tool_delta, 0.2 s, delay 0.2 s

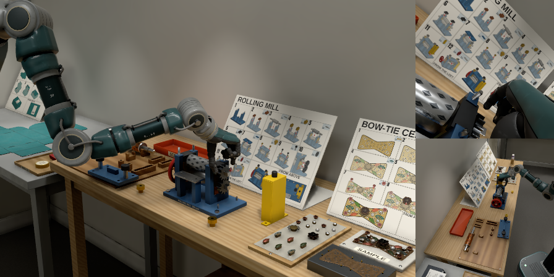R 49 520 1424, 12 99 7, 73 -14 67, 36, tips 15 11 124, 15 82 125, 6 43 74, -10 41 65, -21 40 59. Base. Camera 648, 0 29 96, 100 0 0

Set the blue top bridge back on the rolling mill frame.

R499504474500500500501t500500500i500500500m500500499r500500501l500499501 B500500500
